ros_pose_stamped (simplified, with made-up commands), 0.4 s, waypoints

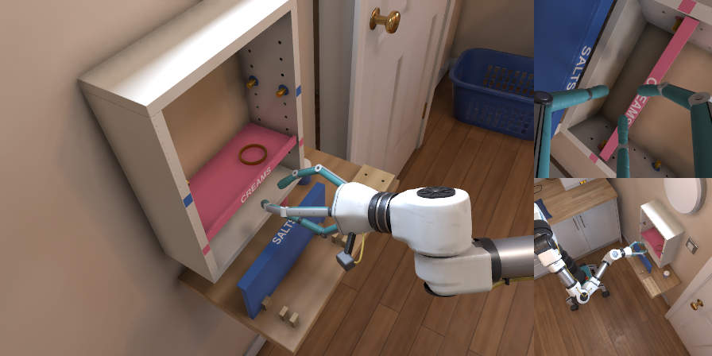R 656 -270 198, 91 6 -41, 41 1 91, 45, tips 0 -29 200, 25 14 199, -25 14 200. Base. Camera 326 82 759, 49 -49 -72, -77 -62 -10
pose: {position: {x: 0.6555, y: -0.2696, z: 0.1978}, orientation: {x: 0.581, y: 0.608, z: 0.400, w: 0.365}}
gripper: {position: 0.0446}
thumb: {thumb_x: 0.0000, thumb_y: -0.0287, thumb_z: 0.1996}
index: {index_x: 0.0247, index_y: 0.0143, index_z: 0.1994}
middle: {middle_x: -0.0251, middle_y: 0.0144, middle_z: 0.1997}
base: {forward: 0.0000, left: 0.0000, turn_left: 0.000}

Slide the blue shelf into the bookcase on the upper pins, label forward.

pose: {position: {x: 0.6396, y: -0.2692, z: 0.1724}, orientation: {x: 0.657, y: 0.695, z: 0.217, w: 0.196}}
gripper: {position: 0.0448}
thumb: {thumb_x: 0.0000, thumb_y: -0.0285, thumb_z: 0.1996}
index: {index_x: 0.0251, index_y: 0.0150, index_z: 0.1993}
middle: {middle_x: -0.0257, middle_y: 0.0151, middle_z: 0.1992}
base: {forward: 0.0000, left: -0.0001, turn_left: 0.000}
